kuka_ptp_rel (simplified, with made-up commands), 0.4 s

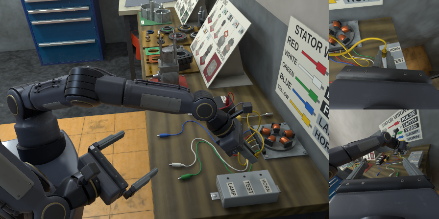R joints 48 -16 -3 149 87 71 55, 339 -228 251, 86 51 -7, 44 -80 -40, 110. L joints -54 81 -57 49 53 37 163, 677 -203 109, 58 -33 -74, -47 -88 2, 13. Torso joints 531. Camera 280 -736 737, 21 78 -58, 96 -29 -4

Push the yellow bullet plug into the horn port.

L: PTP_REL {A1 3.55, A2 -2.08, A3 16.63, A4 6.50, A5 7.93, A6 -24.92, A7 -20.94}
L: GRIP(0.2)
